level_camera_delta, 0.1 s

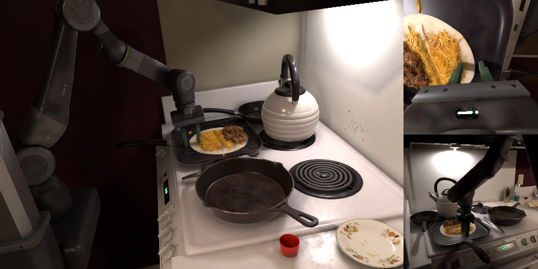R -89 522 1047, 5 100 1, -97 5 -24, 38. Camera 557, -5 43 90, 99 10 0

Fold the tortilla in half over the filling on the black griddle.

R500507499500500500493
